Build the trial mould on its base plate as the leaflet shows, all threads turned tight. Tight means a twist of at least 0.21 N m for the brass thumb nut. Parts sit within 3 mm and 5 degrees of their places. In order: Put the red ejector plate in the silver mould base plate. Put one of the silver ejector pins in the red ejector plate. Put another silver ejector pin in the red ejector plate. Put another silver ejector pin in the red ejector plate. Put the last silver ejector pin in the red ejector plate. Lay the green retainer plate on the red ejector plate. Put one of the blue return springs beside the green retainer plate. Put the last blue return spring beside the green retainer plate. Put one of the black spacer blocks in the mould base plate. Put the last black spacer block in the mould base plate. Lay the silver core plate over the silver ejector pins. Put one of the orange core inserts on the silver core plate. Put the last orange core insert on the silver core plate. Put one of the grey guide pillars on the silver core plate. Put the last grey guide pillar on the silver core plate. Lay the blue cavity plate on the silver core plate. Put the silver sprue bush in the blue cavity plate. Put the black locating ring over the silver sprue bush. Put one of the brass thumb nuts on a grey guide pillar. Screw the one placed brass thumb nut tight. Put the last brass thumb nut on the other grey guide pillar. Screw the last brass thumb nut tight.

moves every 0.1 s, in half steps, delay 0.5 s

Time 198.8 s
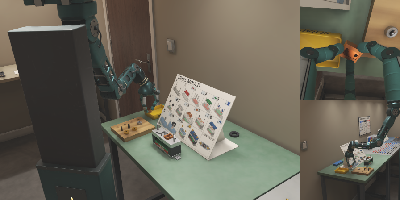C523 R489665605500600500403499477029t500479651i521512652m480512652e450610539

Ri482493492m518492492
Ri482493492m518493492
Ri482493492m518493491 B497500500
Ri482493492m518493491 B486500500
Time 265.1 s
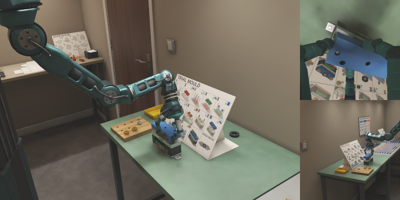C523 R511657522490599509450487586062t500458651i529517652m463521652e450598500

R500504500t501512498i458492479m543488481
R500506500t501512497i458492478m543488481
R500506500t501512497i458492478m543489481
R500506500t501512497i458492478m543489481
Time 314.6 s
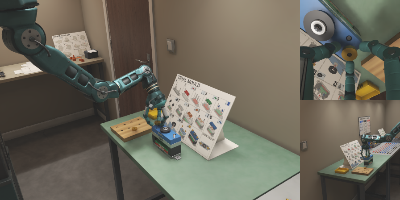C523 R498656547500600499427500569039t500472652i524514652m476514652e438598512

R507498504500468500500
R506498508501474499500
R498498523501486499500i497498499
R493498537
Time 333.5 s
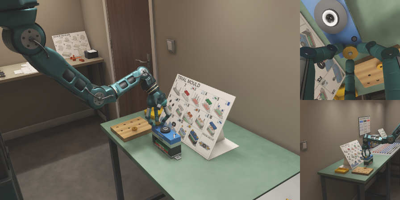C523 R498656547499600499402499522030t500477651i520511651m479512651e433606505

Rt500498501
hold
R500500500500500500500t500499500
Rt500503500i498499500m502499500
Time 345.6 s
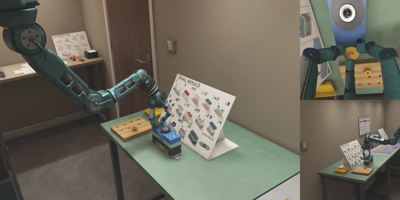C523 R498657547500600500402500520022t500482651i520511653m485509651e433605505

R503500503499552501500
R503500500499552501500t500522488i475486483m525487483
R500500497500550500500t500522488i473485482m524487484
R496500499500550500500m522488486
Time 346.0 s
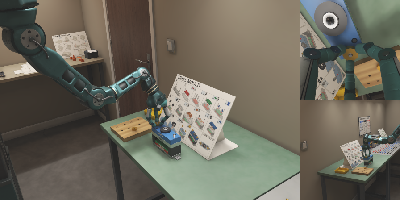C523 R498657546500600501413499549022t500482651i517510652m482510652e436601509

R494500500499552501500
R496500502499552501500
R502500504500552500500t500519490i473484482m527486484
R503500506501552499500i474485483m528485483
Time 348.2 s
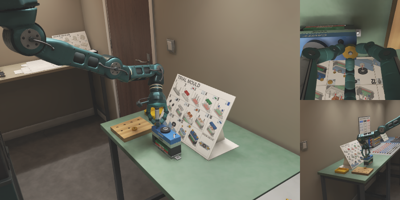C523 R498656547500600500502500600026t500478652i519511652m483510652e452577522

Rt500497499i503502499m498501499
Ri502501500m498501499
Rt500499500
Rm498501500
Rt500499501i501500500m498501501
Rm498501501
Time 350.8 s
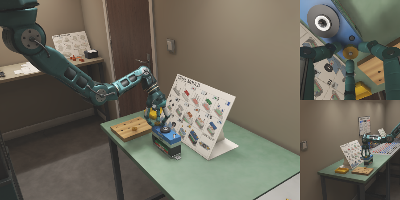C523 R498657547500600500419500559031t500476652i521512652m480512652e437600511

Rt500511495i486492493m513492493
Rt500516492i478487488m520489488
Ri480488488
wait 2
R499498499500508500500t500515492
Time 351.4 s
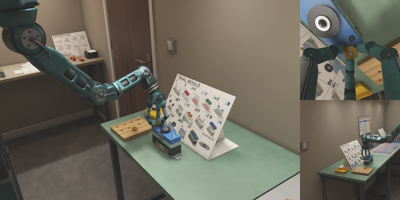C523 R498657547500600500419500559023t500481652i518510652m484509652e437600511

R499498499500516500500
R500498500499518501500t500516492i480488488m519489488
R499498499500518500500t500517491i477487486m522488486
R499498499500518500500t500519490i474485484m524487485
R499498499500518500500t500520489i473484482m525486484
R497498500500516500500m524486484
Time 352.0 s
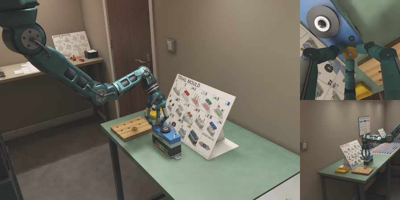C523 R498657547500600500422500563023t500481652i518510652m484509652e437600511

R499500499500496500500
Rm524487484
R497498500
hold
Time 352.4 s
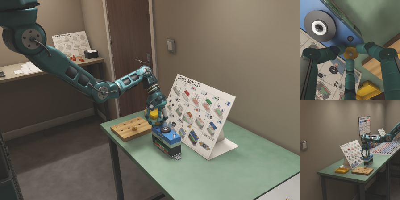C523 R498657547500600500430500572022t500482652i518511652m484509651e439597513

hold
R497498500500508500500
R497496500500514500500m524487485
R497496500500514500500m524488485
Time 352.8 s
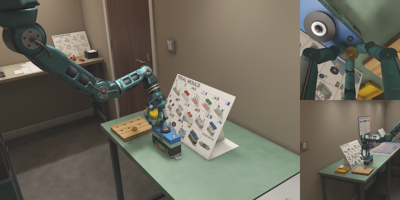C523 R498657547500600500430500571022t500482651i518511652m485509651e439598513

R497500500500498500500m524488484
Rm524488485
R497498500m524488485
Rm524488485
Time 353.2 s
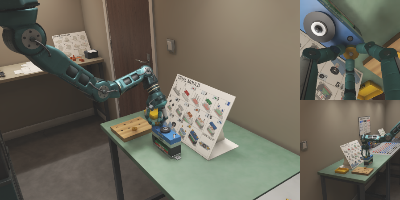C523 R498657547500600500433500574022t500482651i518511652m485509651e440597513

Rm524488485
Rm524488485
R497498500500508500500m524488485
R496496502500514497500m524489485
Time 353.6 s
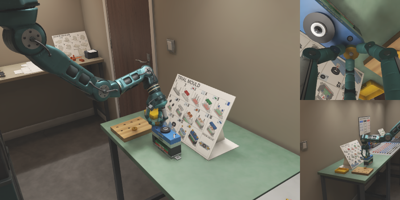C523 R498657547500600500432500573022t500482651i519511652m485509651e439597513

R496496502500518497500m524489485
R496496502500518500500m524489485
R496496502500520500500i472483482m524489485
R496496502500520500500t501519490i472483482m524489485
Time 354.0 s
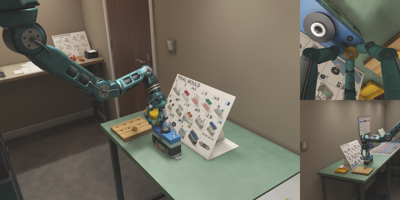C523 R498657547499600500433500574022t500482651i519511652m485509651e440597513

R496496502500516500500t501519490m524489485
R497498500500494500500t501519490i472483481m525489485
Rt501519490i472483481m525489485
Rt501519490i472483481m525489485
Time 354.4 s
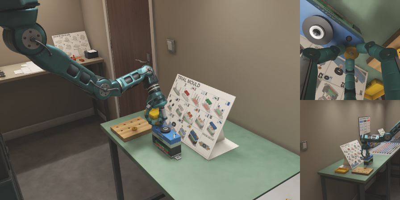C523 R498657547500600500442500582022t500482651i519511652m485509651e441595515

Rt501519490i472483481m525489485
Rt501519490i472483481m525490485
Rt500511495i483490491m515494493
Rt500501500i498499500m502499500
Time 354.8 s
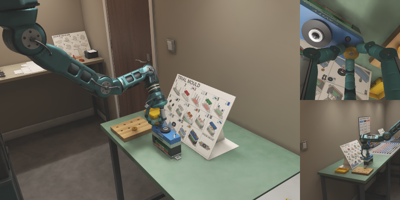C523 R498657546500600500442500581022t500482651i519511652m484509651e441595515

Rt500499500i501500500m499500500
Rt500499500i501501500m499501500
R499500501500502500500t500499499i501501499m499501499
Rt500498499i502501499m499501499
Rt500497499i503502500m497502499
R500500500i502501500m498501500
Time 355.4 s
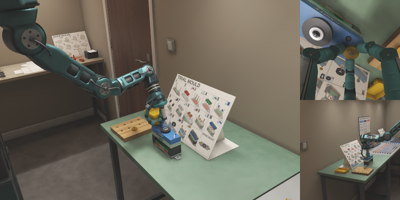C523 R498657546500600500442500581026t500480652i520512653m483510652e441595515

Rm498501500
Rt500499501m498501501
R500492500t500498501m497502501
R500476500
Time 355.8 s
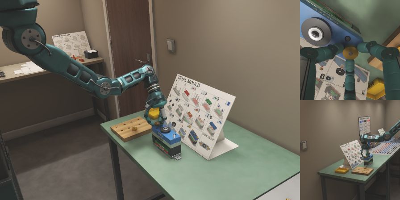C523 R498657547500600500443500582030t500477651i522513652m481511651e441595515

R493466504500498500500
R482464513500496500500
R468476525500492500500t500497500i503501500m497502500
R452500540500488500500
R437524550500484500500
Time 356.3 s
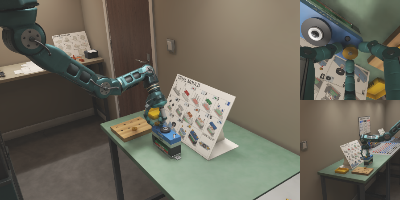C523 R498655547500600500443500582035t500474652i523513652m478513652e441595515

R431536556500482500500
R429542559500482500500
R429544559501482501500
R433544555501482501500
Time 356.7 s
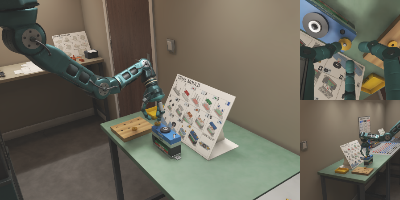C523 R492650552501600500438500579040t500472652i524514652m475514652e437597516

R442542547500486500500
R459538533500490500500
R479530516
R493518504501498501500
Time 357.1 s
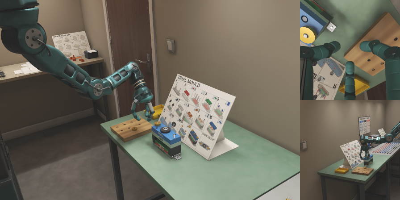C523 R478658563501600500429501571042t500471652i525515652m474515652e428598521

R500506500
R501502499
hold
hold
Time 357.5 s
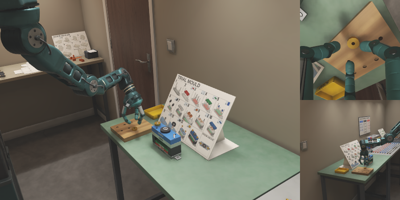C523 R467666572501600499423501563042t500471652i525515652m474515652e424596526

hold
hold
R503500500
hold
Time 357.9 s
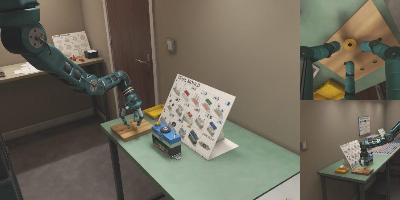C523 R467668572500600500422500563042t500471652i525515652m474515652e424595526

hold
hold
R500508497
R498516496
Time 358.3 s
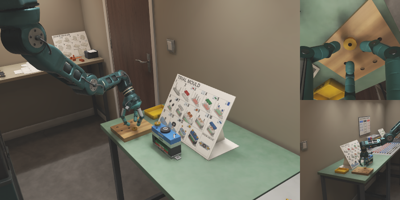C523 R467668573500600500423500563042t500471652i525515652m474515652e425595526

R498522496500498500500
R498526496
R500524497
R500520500
R500514500
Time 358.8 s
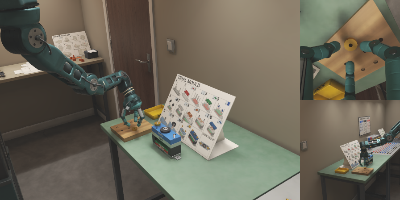C523 R467670572500600500422500563042t500471652i525515652m474515652e425595526

R500510500
hold
hold
hold
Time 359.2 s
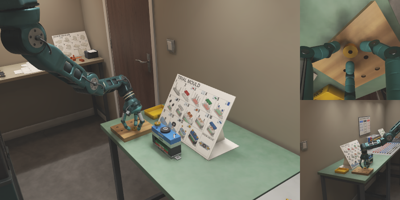C523 R467675572500600500422500562042t500471652i525515652m474515652e425594527

Rt500504500i496498500m503498500
hold
Rt500504500
Rt500504500i496498500m503498500
Rt500504500i496498500m503498500
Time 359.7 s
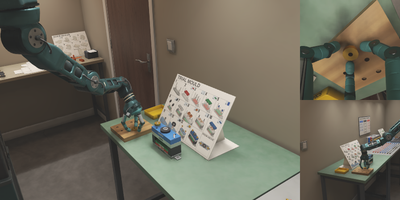C523 R467676572500600500422500562042t500471652i525515652m474515652e426593528

Rt500504500i496498500m503498500
Rt500504500i496498500m503498500
Rt500504500i496498500m503498500
Rt500501499i498499499m502499499
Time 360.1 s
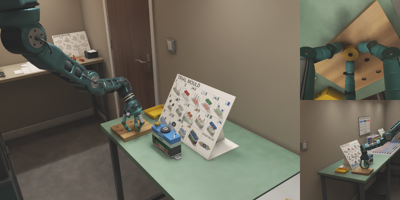C523 R467676572500600500422500562032t500477652i521512652m478513652e426593528

Rt500506497i491495496m508495496
Rt500511495i486492492m514492493
Rt500512494i484491491m515491492
R500496500
R500492500m514492493
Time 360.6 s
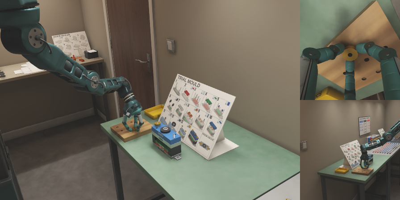C523 R467676572500600500422500562026t500480652i518511653m480511652e426593528

R500486500t500512495
R500480500
R500480500
R500484500
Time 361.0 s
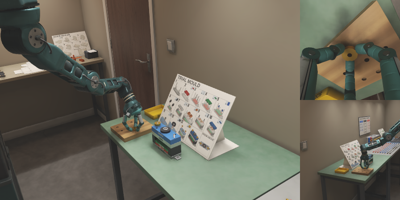C523 R467676572500600500422500563023t500480652i517510652m482510651e426593528

R500490500
hold
hold
hold
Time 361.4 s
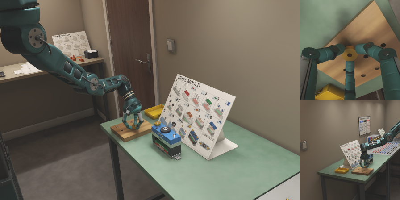C523 R467672572500600500422500562023t500480652i517510652m482510651e425595526

R512486487501496499500
R527470471503492497500
R542454452505490494500
R552442439505486491500
R557436433505486491500i486491492m513491493
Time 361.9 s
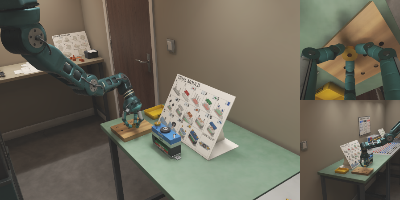C523 R467671572500600500422500562023t500480652i517510652m482510651e425596526

R558436434505486491500
R560442436504484490500
R561450434503484491500
R563462430500484497500m513491493
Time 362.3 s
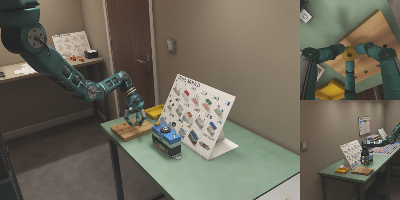C523 R475662562504600504417502556023t500480652i517510652m482510651e424605514

R565474427497484500500i487491492m513491493
R571490424494482503500i487491492m513491493
R572502422492482506500i487491493m513491493
R571508424490482507500i487491493m513491493
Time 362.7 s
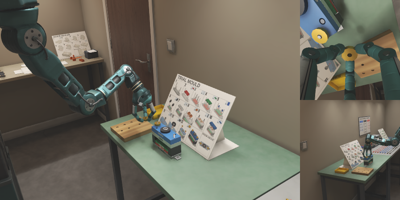C523 R487651550509599507412505548023t500480652i517510651m482510651e425610503

R568512430490484507500i487491493m513491493
R555516444493486507500i487491493m513491493
R537520460496490504500i487491493m513491493
R516518480i487491493m513491493
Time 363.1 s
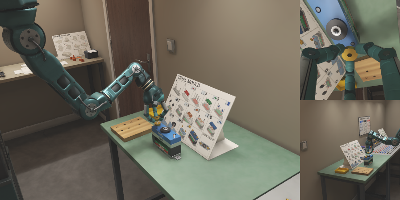C523 R501646533507600506407504536023t500480652i517510651m482510651e432609497

R504512493i487491493m513491493
R499506501i487491493m513491493
R499502501i487491493m513490493
Ri487491493m513490493
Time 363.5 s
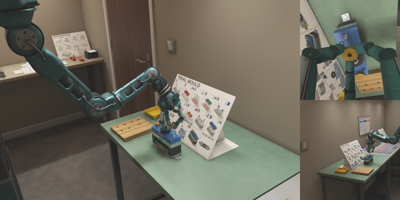C523 R514649519500600501403500525023t500480652i517510651m482510651e440606493

Ri487490493m513490493
Ri487490493m513490493
R500500500i487490493m513490493
R499502499i487490493m513490493
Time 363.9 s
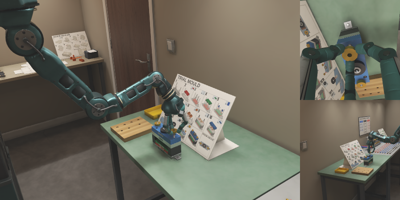C523 R515652517501600500403500524023t500480652i517510651m482510651e440606493

R500506497i487490493m512490493
R501508499i487490493m512490493
R500510500i487490493m512490493
R500508500i487490493m512490493
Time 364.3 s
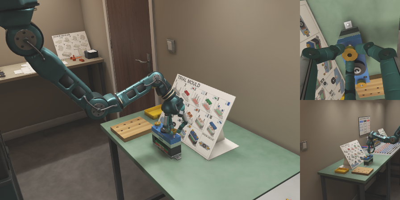C523 R515652517501600500403501524023t500480652i517510651m482510651e440607493

R500508500i487490493m512490493
R500508500i487490493m512490493
R500510500t500513494i487490493m512490493
R500510500i487490493m512490493
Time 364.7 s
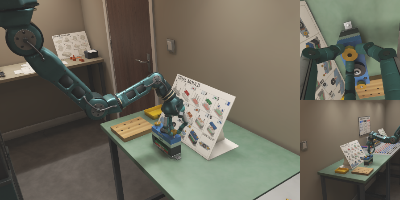C523 R515654517501600500403501524023t500480652i517510652m482510651e439607492

Ri487490493m512490493
Rt500512494i487490493m512490493
R500502500i487490493m512490493
Ri487490493m512490493
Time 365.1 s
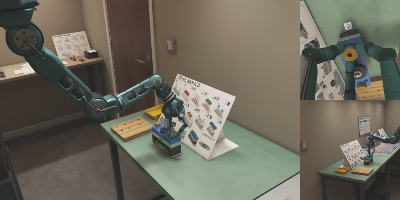C523 R515656517501600500403501524023t500480652i517510652m482510651e439607492

Rt500509496i490492495m509492495
Rt500503499i497497499m503497499
Rt500499500i501500500m499500500
Rt500499500i501501500m499501500
Rt500498500i502501500m499501500
Rt500498500i502501500m498501500
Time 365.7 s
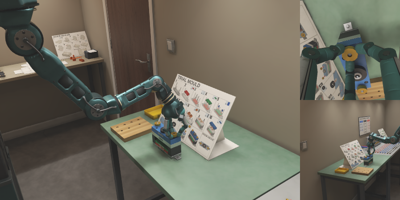C523 R515656517501600500403501524026t500479652i518510652m481511652e439607492

Rt500495500i505503500m496502500
Rt500495500m495503500
Rm497502500
Rt500498500
Rm500500501
R501498496
R504496490i501500500
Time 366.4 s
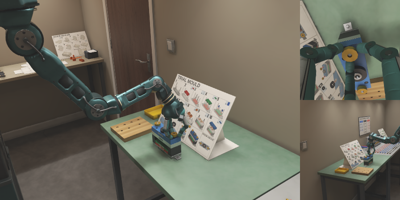C523 R515656517501600500403501524036t500474652i522513652m477513652e439607492

R505496486499500501500
R509496484
R525496488
R538498489500500500500
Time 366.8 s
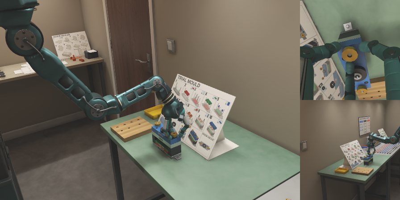C523 R515656517501600500403501524039t500472652i524514652m475514652e439607492

R535500478m506497498
R520500464m507496497
R494500459
R470500461m506496498
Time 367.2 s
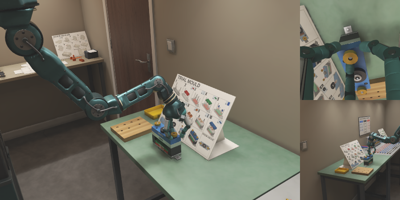C523 R519655514500600500403500524043t500472652i524514652m471517654e441606492

R448500476
R438502497
R454502523m498501501
R483502539m497502501
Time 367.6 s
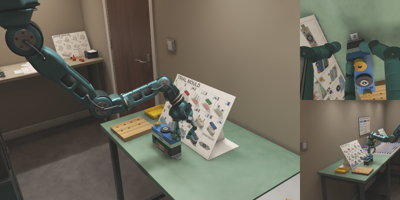C523 R522655508500600500403500524039t500472652i524514652m477513651e443605489

R517502540m497502501
R539502531m497502501
R551498515
R552498497
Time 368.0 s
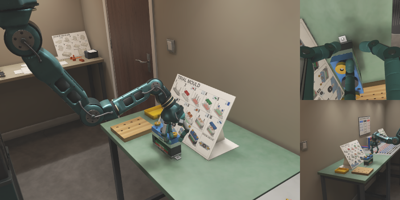C523 R511655509500600500403500524037t500472652i524514652m479512651e435610487

R537500477m505497499
R518500463m506497499
R491500459m505497499
R469500463
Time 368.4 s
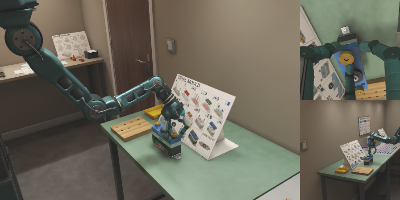C523 R517655514500600500403500523043t500472652i524514652m471517653e441606491

R447502478
R439504498
R454504523m496502501
R483502539m497502501
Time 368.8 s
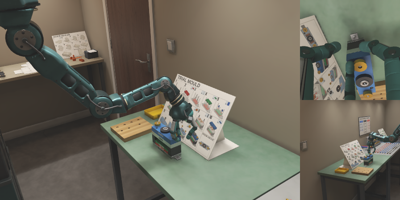C523 R522655507500600500403500524038t500472652i524514652m478513652e443605489

R516502539m497502501
R538500530
R550498514
R551498498
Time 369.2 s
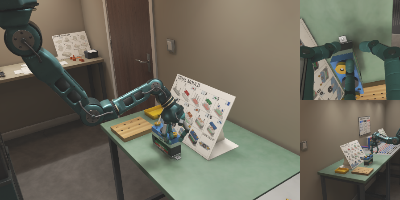C523 R512655509500600500403500524038t500472652i524514652m478513652e435610487

R539500479m506497498
R520500464m507496498
R493500458m505497498
R467500462
